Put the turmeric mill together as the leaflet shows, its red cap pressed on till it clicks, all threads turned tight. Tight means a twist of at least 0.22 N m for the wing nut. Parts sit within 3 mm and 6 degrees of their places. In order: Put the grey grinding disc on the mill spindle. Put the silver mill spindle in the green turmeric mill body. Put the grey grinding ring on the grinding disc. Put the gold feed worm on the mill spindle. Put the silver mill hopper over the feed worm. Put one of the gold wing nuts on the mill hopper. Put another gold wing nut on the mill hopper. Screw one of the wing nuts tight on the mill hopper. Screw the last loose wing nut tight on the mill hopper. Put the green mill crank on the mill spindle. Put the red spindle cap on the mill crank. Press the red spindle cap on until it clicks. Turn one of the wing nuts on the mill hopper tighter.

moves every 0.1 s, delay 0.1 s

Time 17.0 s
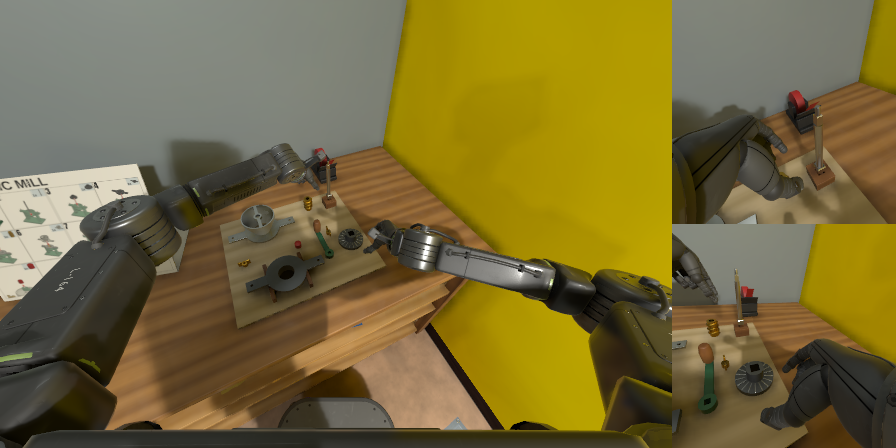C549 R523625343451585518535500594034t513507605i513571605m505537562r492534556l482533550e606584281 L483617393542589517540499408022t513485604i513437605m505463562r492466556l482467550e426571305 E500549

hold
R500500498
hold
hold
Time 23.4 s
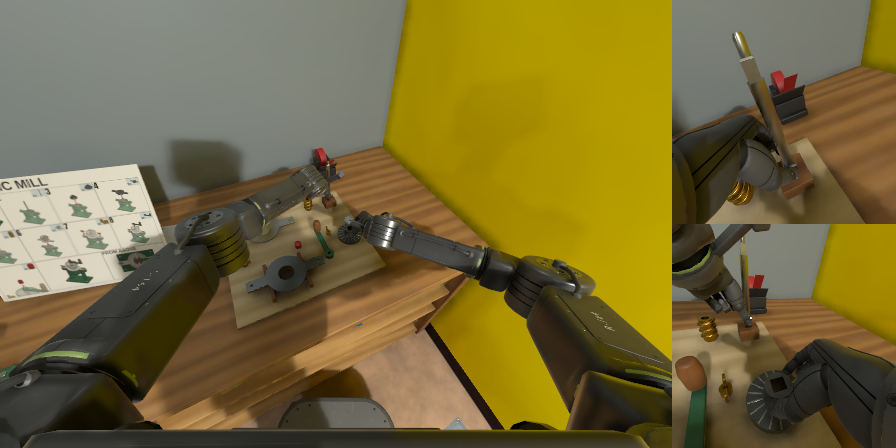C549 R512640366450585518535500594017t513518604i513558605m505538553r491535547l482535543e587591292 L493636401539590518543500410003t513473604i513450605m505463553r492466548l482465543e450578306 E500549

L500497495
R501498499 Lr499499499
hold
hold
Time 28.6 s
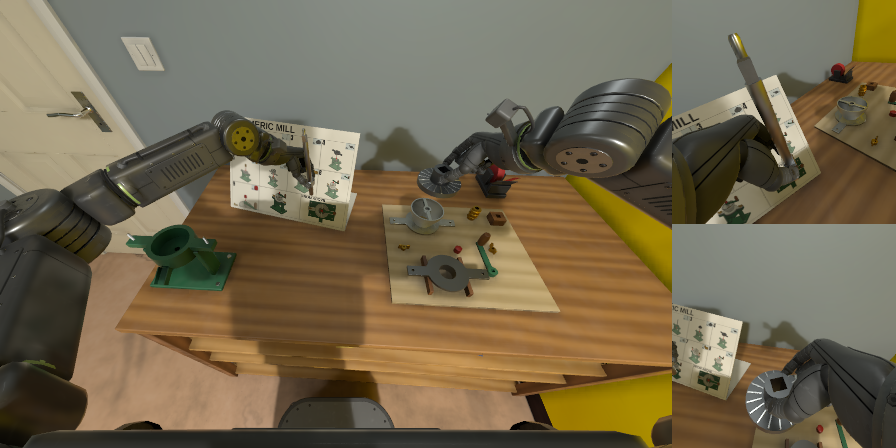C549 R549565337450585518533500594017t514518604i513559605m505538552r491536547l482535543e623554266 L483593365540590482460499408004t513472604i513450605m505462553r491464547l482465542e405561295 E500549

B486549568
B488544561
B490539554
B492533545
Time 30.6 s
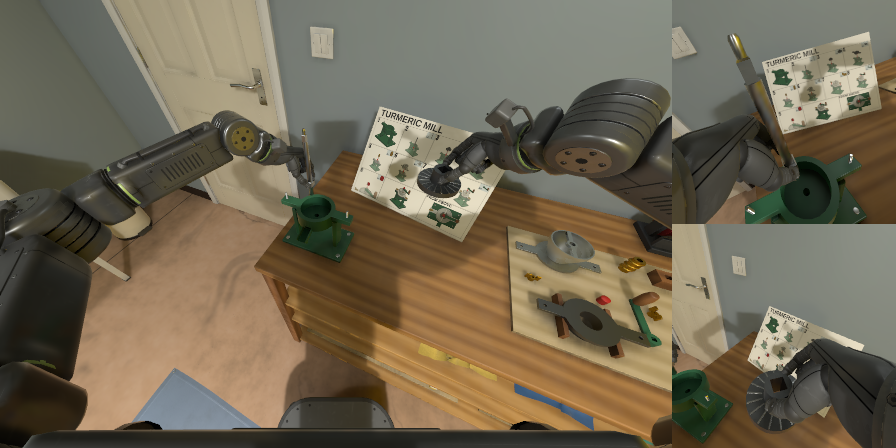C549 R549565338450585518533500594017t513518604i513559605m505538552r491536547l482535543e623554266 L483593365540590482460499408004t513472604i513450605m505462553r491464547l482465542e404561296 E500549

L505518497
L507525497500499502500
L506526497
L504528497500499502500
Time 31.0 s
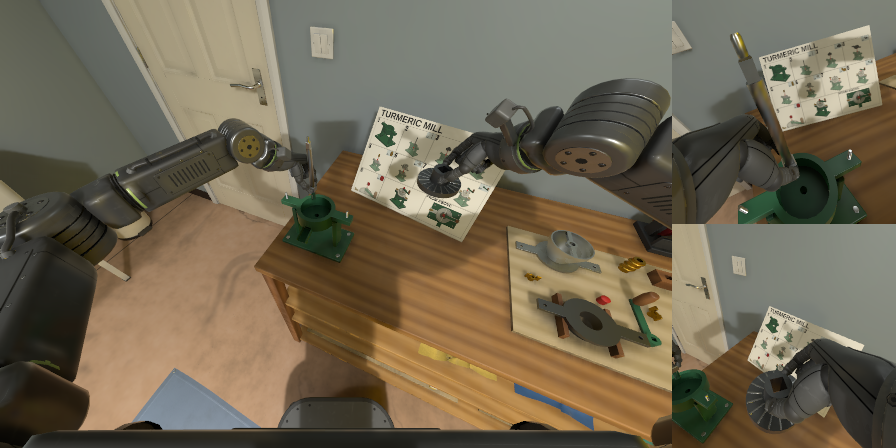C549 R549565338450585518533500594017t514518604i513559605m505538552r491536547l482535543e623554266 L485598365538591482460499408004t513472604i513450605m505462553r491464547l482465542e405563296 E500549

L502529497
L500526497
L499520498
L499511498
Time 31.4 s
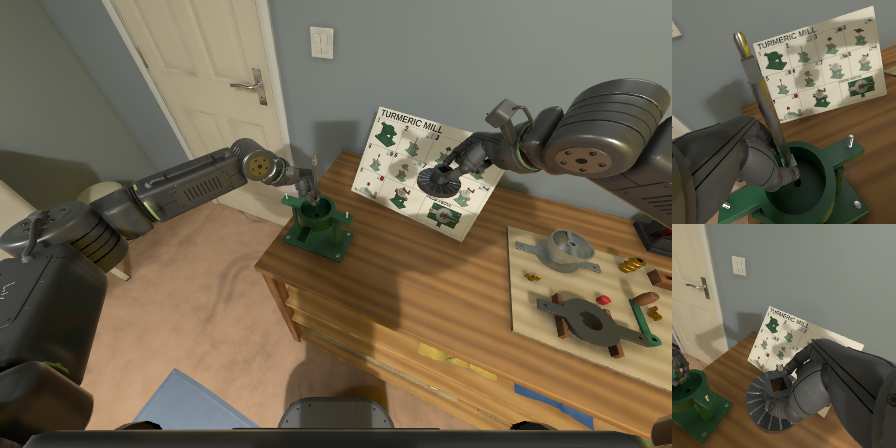C549 R549565338450585518533500594017t514518604i513559605m505538552r491536547l482535543e623554266 L486608365537591482461498408004t513472604i513450605m505462553r491464547l482465542e407568296 E500549

hold
hold
hold
hold
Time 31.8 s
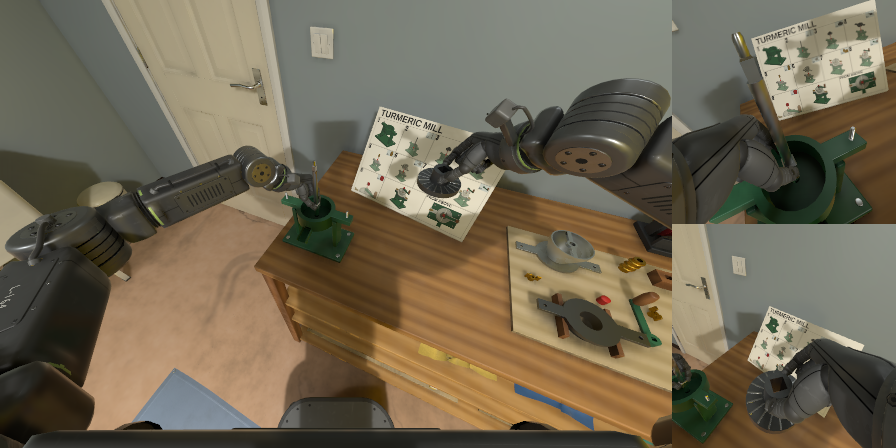C549 R549565338450585518533500594017t514518604i513559605m505538552r491536547l482535543e623554266 L486611365537591482461498408004t513472604i513450605m505462553r491464547l482465542e407569296 E500549

hold
hold
L498499499
hold
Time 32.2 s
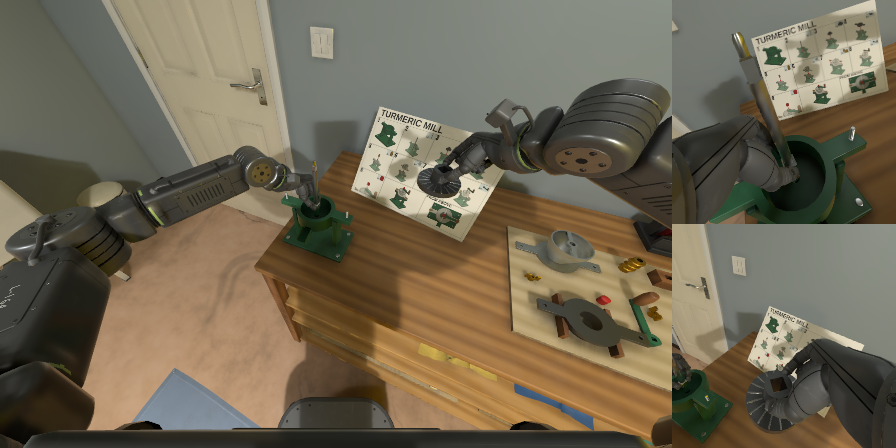C549 R549565338450585518533500594017t514518604i513559605m505538552r491536547l482535543e623554266 L486611365537591482461498408004t513472604i513450605m505462553r491464547l482465542e407569296 E500549

hold
hold
hold
L499500497499498499500
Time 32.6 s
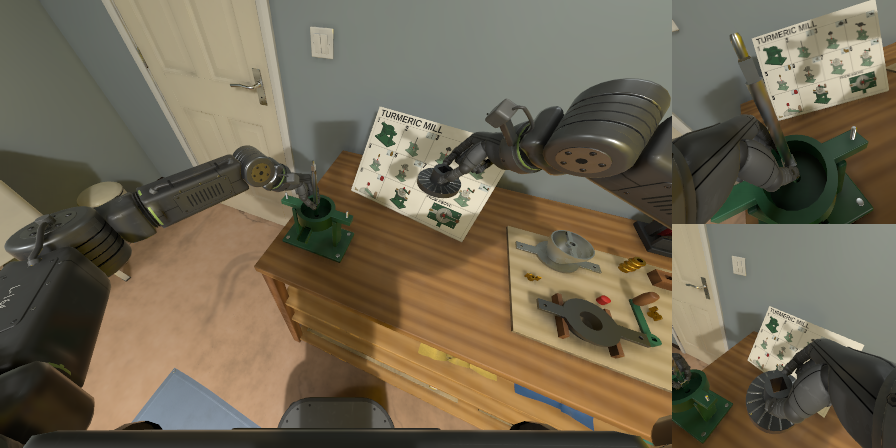C549 R549565338450585518533500594017t514518604i513559605m505538552r491536547l482535543e623554266 L485611365537591482461498408004t513472604i513450605m505462553r491464547l482465542e407569296 E500549

L499500497499496498500
L499502497
L500503498
L500504498
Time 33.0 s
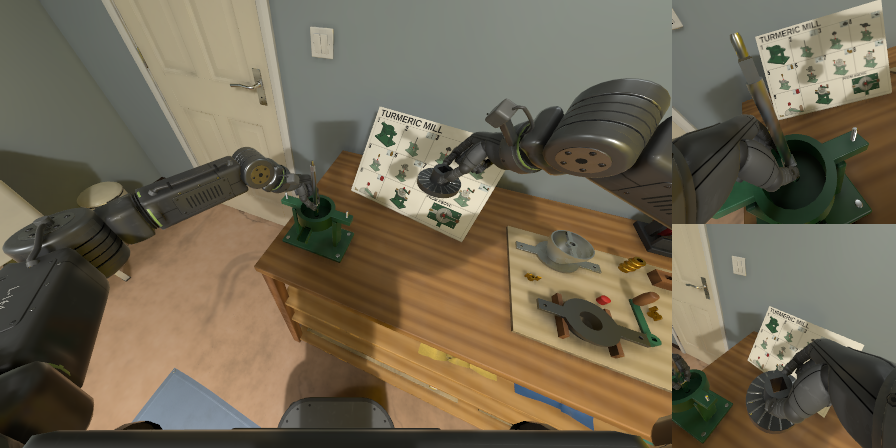C549 R549565338450585518533500594017t514518604i513559605m505538552r491536547l482535543e623554266 L485612365539590483464498407004t513472604i513450605m505462553r491464547l482465542e406570296 E500549

L500504498
L499505498
L499505498
L499505498
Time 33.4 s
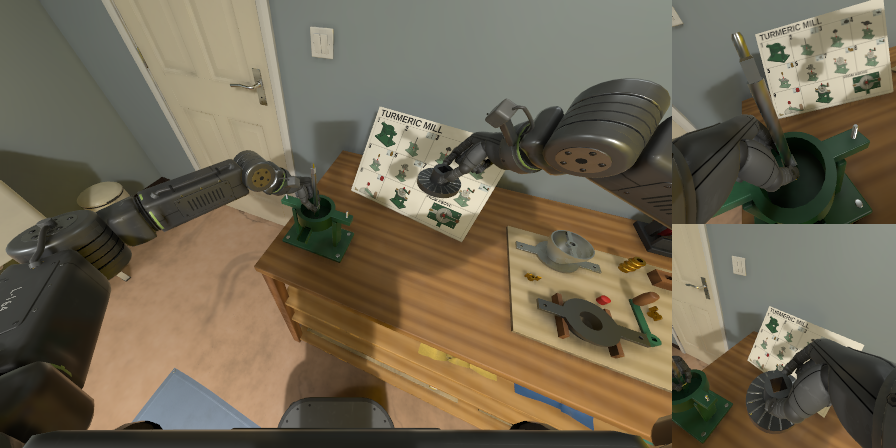C549 R549565338450585518533500594017t514518604i513559605m505538552r491536547l482535543e623554266 L485614365539590483464498407004t513472604i513450605m505462553r491464547l482465542e406570295 E500549

L500504498
L500504498e505501503
L500504498e505501503
Le504499503
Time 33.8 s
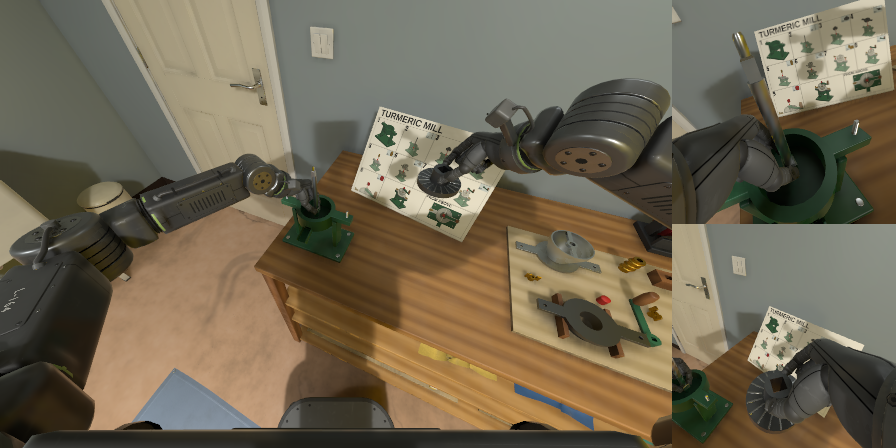C549 R549565338450585518533500594017t514518604i513559605m505538552r491536547l482535543e623554266 L485616365539590483464498407004t513472604i513450605m505462553r491464547l482465542e407571295 E500549

L499501498
hold
hold
hold
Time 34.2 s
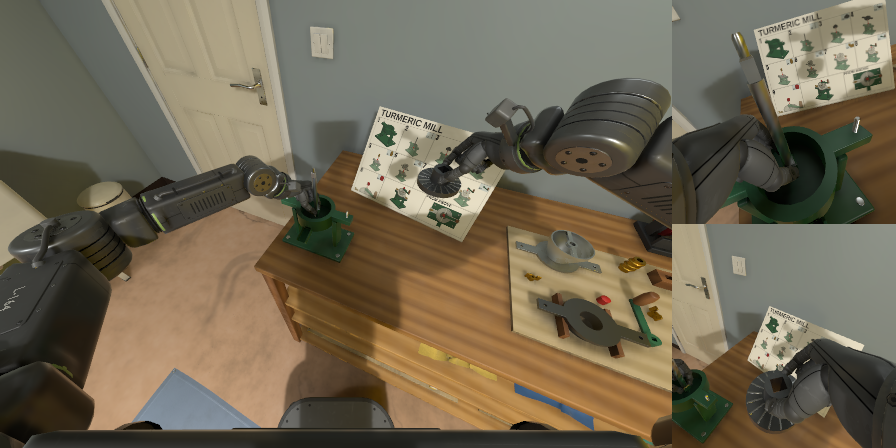C549 R549565338450585518533500594017t514518604i513559605m505538552r491536547l482535543e623554266 L485616365539590483464498407004t513472604i513450605m505462553r491464547l482465542e407571296 E500549

R486500505500496500500e493497516 Lt502488496i502510496
R472501512500492500500e487498527 Lt500499500i500501500
R456502520500487500500e476501542 Lt500501500i500499500
R446503524501484500500e469505548 L498498499t500502500i500499500
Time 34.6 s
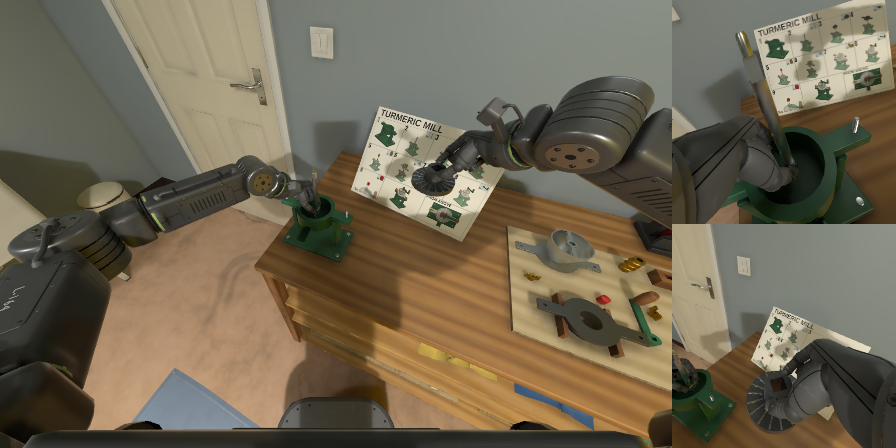C549 R545565340449585515529500596017t514518604i513559605m505538552r491536547l482535543e621553270 L485616365539590483464498407005t513473604i514448605m505462553r491464547l482465542e406571296 E500549

R440504525501483500500e463506550 L496492500t500502500i500499500
R438504525501483500500 L492483501t500504500i500496500m500500501r500501501l500501501
R438504525501482500500 L487473501500499500500t500506500i499494500m500499503l501502502
R438504526501482500500 L483466499500497499500m500501504r500502505l500501503
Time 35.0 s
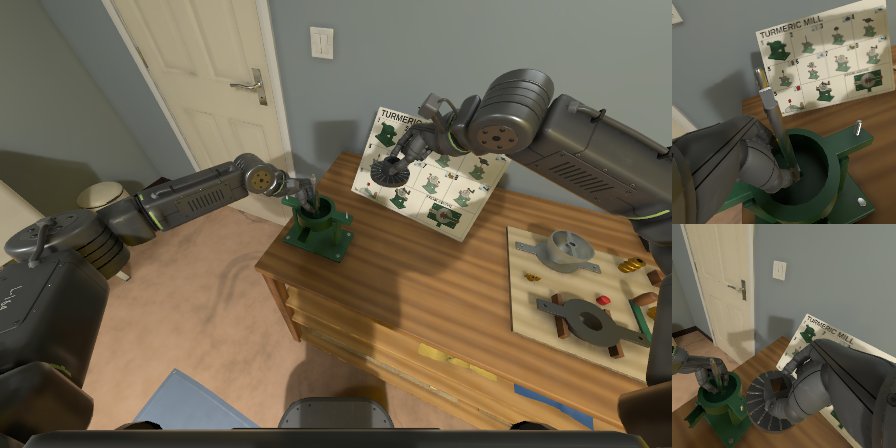C549 R525568348448585505509500600017t514518604i513559605m505538552r491536547l482535543e609555286 L484614365539590483464498407008t513475605i513447605m505462553r491464547l482465543e406570295 E500549

R438504527501482501500 L477462491500492497500m500500505r500501503l501502504
R439504526501482501500 L473462481500486495500m500503505r500501503l500501505
R443506523501481501500 L470463472500482494500m500502504r500501504
R450508520501480500500 L469464468501481493500m500501503
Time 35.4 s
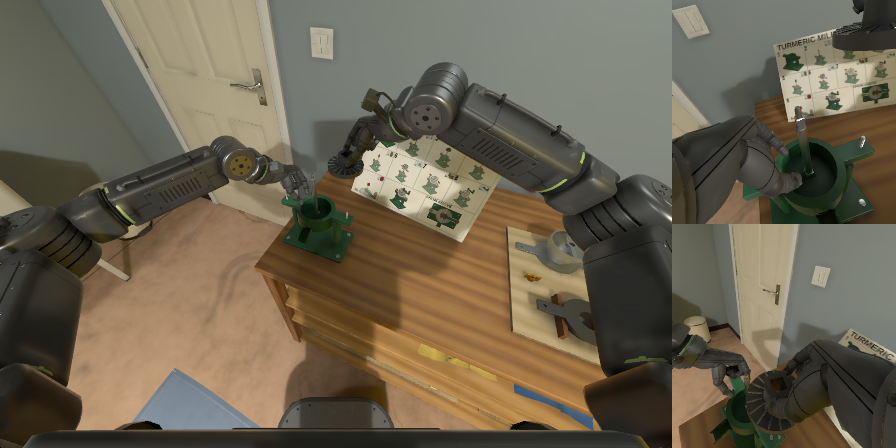C549 R503570358448585493486500599017t514518604i513559605m505538552r491536547l482535543e592557300 L477602363543589487473499404015t513480605i513441605m505463558r491466551l482467547e399565291 E500549

R464511515501479501500 L470464467501480492500r500500503l501500502
R477513510501480501500 L470465467500480492500m500500502
R489512505501483501500 L470465467500480492500m500499502r500500501
R494509502501487501500 L471465467500480493500r500500501
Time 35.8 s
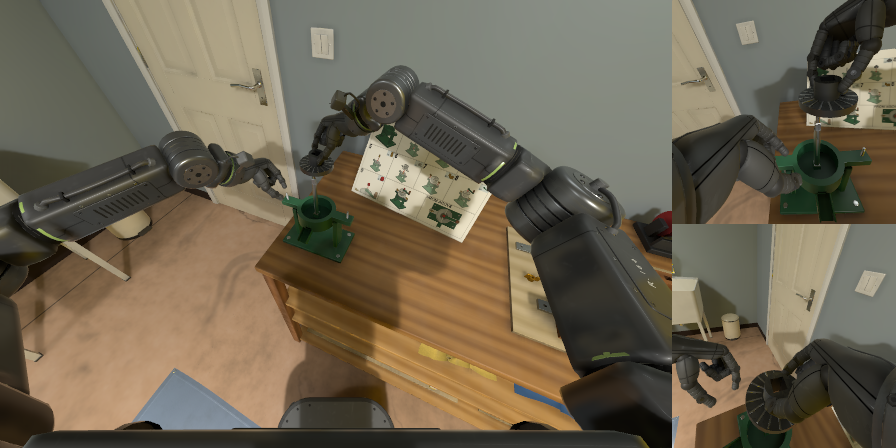C549 R489574364451585480462500592017t514518604i513559605m505538552r491536547l482535543e578559307 L467589353553585500497501400015t513480605i513441605m506464561r492466555l482467550e386560278 E500549

R498505500 L471465468500480493500
L471466468500481493500
L474470472500483493500
R501498498501500500500 L479476476500486495500
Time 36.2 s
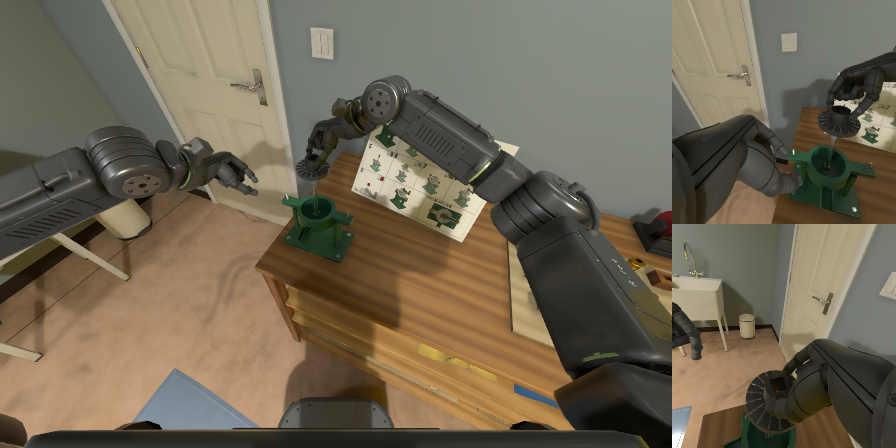C549 R487577365453585475451499587017t514518604i513559605m505538552r491536547l482535543e574562307 L456576342559580514522501402015t513480605i513441605m506463563r492466555l482467550e378556264 E500549

L488485485500491497500
L495493492
hold
hold
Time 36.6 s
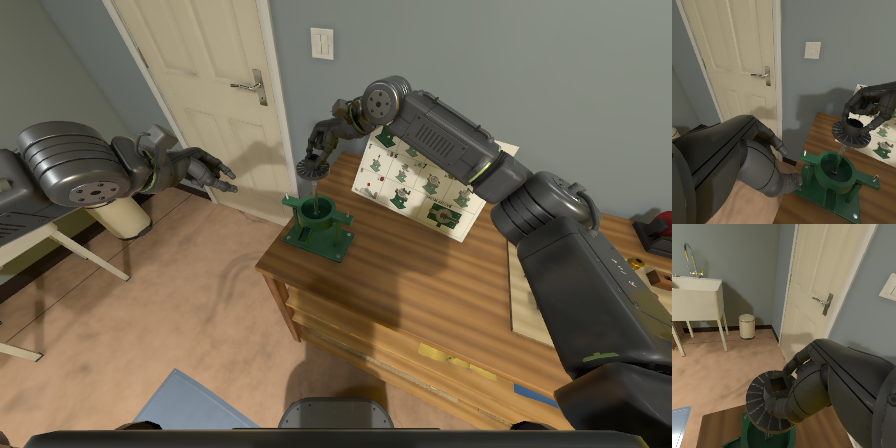C549 R487577365453585475451498587017t514518604i513559605m505538552r491536547l482535543e574562308 L451570337560577523535500406015t513480605i513441605m506463563r492466555l482467550e375553256 E500549

hold
hold
hold
L501500499
hold
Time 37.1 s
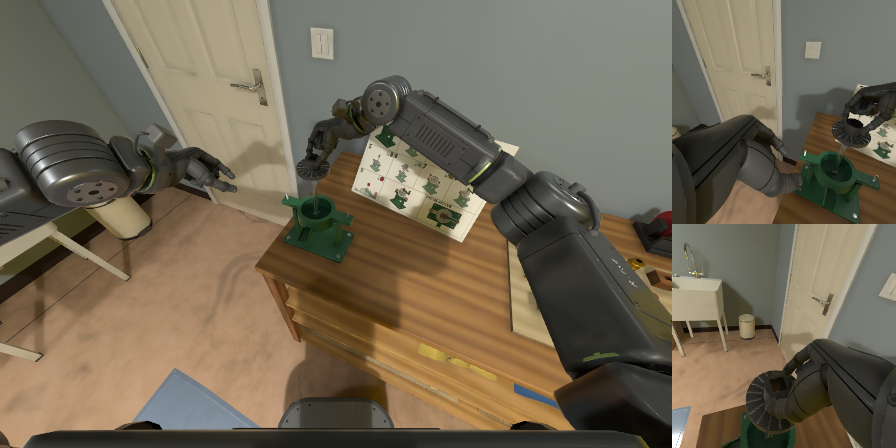C549 R487577365453585475451498587017t514518604i513559605m505538552r491536547l482535543e574562307 L450570336560577522535500406015t513480605i513441605m506463563r492466555l482467550e375553256 E500549

hold
hold
R500511497499500500500
R500524496
R500537496
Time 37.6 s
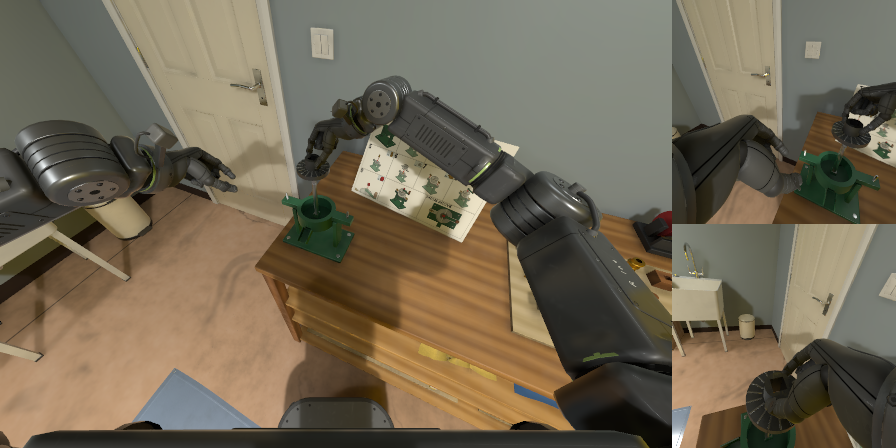C549 R487578365453585475451499587017t514518604i513559605m505538552r491536547l482535543e574562307 L451570337560577522535500406015t513480605i513441605m506463563r492466555l482467550e375553256 E500549

R501543497
R501547498
R501547498
R501544498
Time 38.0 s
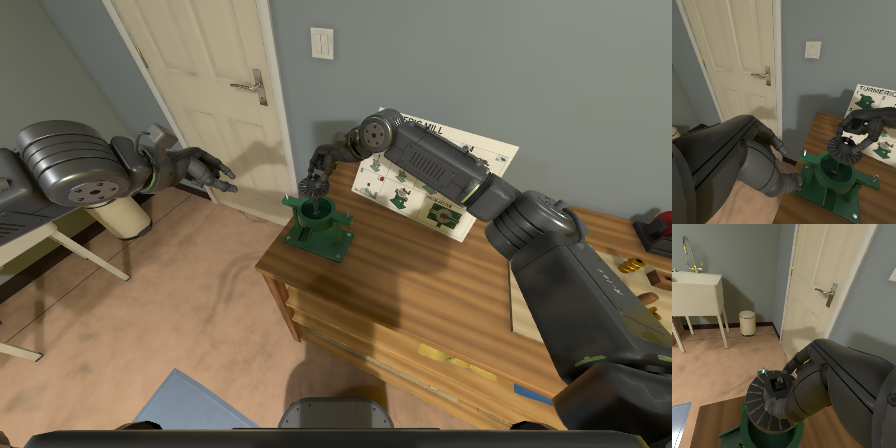C549 R487593364453585474451499587017t514518604i513559605m505538552r491536547l482535543e575570306 L451570337560577522535500406015t513480605i513441605m506463563r492466555l482467550e375553256 E500549

R501540498e496518496
R501532498
R501523498
R501512498
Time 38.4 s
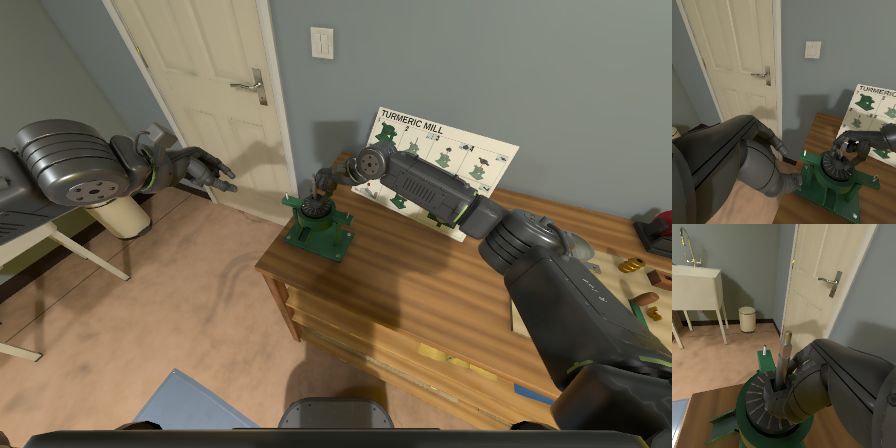C549 R487608364453585474451499587017t514518604i513559605m505538552r491536547l482535543e575577304 L451569336560577522535500406015t513480605i513441605m506463563r492466555l482467550e375553256 E500549

hold
hold
hold
hold
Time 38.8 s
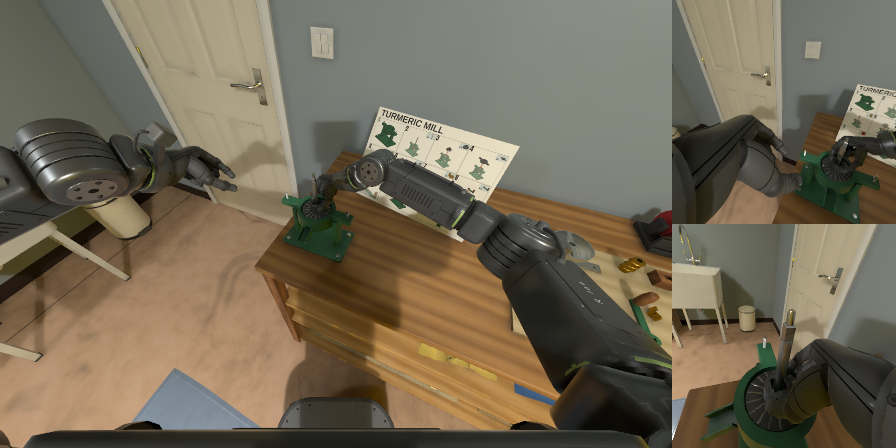C549 R487611364453585474451499587017t514518604i513559605m505538552r491536547l482535543e575579303 L451569336560577522535500406015t513480605i513441605m506463563r492466555l482467550e375553256 E500549

R500499499
R500500500
R500502499
R500503499
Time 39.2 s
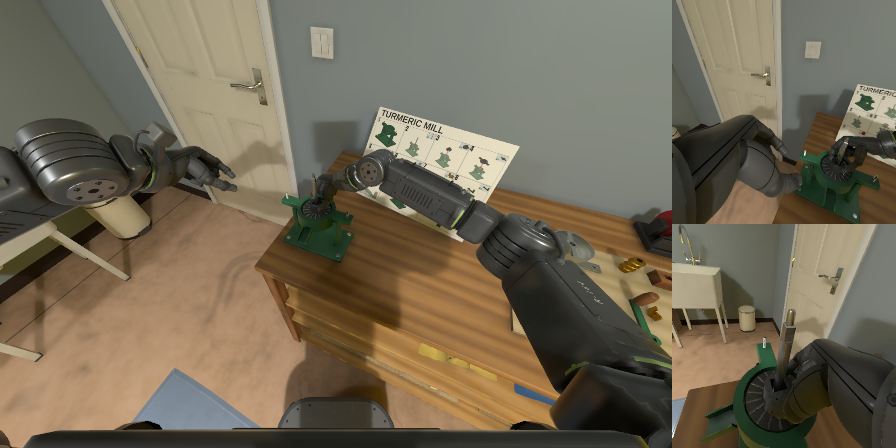C549 R487611364453585474451499587017t514518604i513559605m505538552r491536547l482535543e574579303 L451569337560577522535500406015t513480605i513441605m506463563r492466555l482467550e375553256 E500549

R500504498
R501505498
R501505498
R501505498
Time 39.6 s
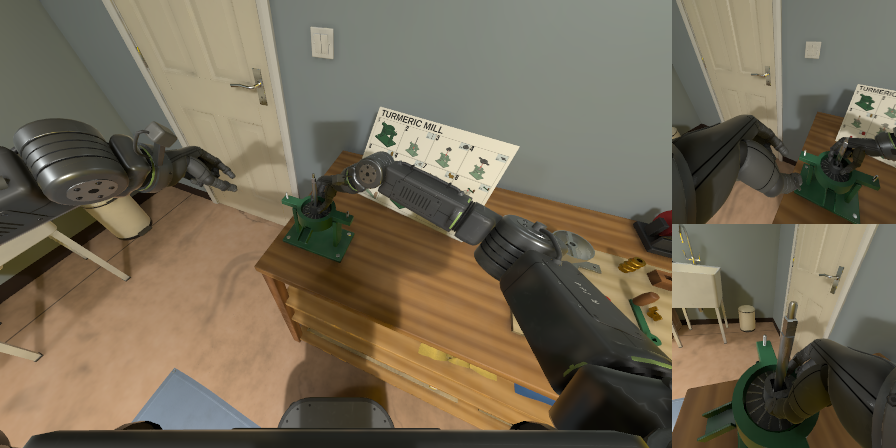C549 R487613365453585475451499587017t514518604i513559605m505538552r491536547l482535543e574580303 L451569337560577522535500406015t513480605i513441605m506463563r492466555l482467550e375553256 E500549

R500505498
R501505498
hold
hold
